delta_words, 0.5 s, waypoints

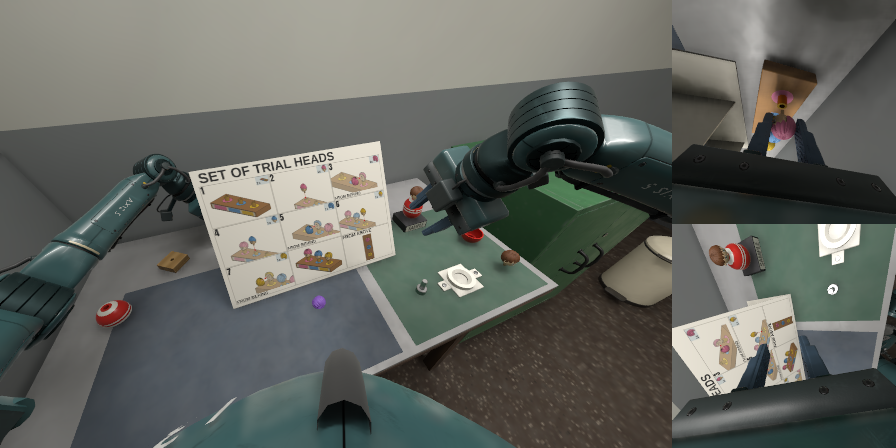R 157 253 308, -21 87 45, 34 49 -80, 42. L -295 408 504, 47 83 30, -40 -10 91, 31. Base. Camera 473, 0 66 75, 100 0 0

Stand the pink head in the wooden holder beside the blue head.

L left 1 down 9 near 1 tipnear 1 ccw 1 tipleft 1 close 3 B500500500
